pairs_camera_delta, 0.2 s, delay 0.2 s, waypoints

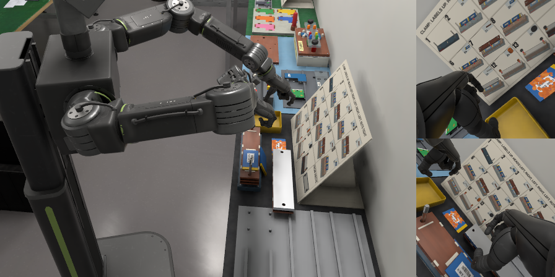R 161 -35 1230, -1 78 63, 99 -6 9, 17, tips 16 17 94, 16 58 93, 5 36 63, -9 33 56, -17 32 51. L 251 -121 1414, 1 78 63, -99 -6 9, 35, tips 13 -7 94, 13 -72 95, 5 -36 62, -8 -33 55, -18 -33 50. Base. Camera 899, -1 -78 -63

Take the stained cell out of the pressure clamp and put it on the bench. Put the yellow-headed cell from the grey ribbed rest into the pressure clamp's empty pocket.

R: position x=+0 y=+0 z=+0 grip=+15 thumb thumb_x=+3 thumb_y=-12 thumb_z=+6 index index_x=+2 index_y=+6 index_z=+3 middle middle_x=-1 middle_y=+3 middle_z=+8 ring ring_x=-1 ring_y=+1 ring_z=+8 little little_x=-2 little_y=+1 little_z=+6 | L: position x=+0 y=+0 z=+0 rotation rx=+0.0 ry=-0.3 rz=+0.2 grip=+1 thumb thumb_x=+0 thumb_y=+0 thumb_z=+1 middle middle_x=+0 middle_y=+0 middle_z=+0 ring ring_x=+0 ring_y=+0 ring_z=+0 little little_x=+0 little_y=+0 little_z=-1 | base forward=+0 left=+0 turn_left=+0.0
